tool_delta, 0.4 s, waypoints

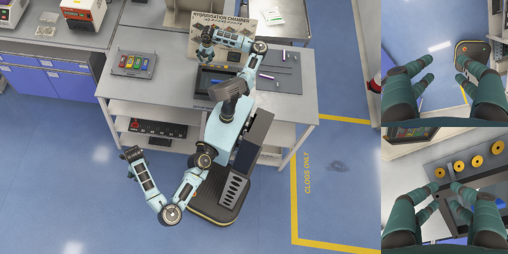R 137 1549 1346, 1 100 0, 90 -1 -44, 17, tips 19 -17 131, 19 17 131, -19 17 131, -19 -17 131. L -213 1501 565, 1 100 0, 45 0 89, 38, tips 19 27 131, 19 -27 131, -19 -27 131, -19 27 131. Base. Camera 1660, 2 88 48, 100 -3 0

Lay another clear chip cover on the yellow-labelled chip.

R504505500501499500501t500500501i500500501m500500500r500500500 L495504497500501500499i500499500m500499500r500500500 B405458428
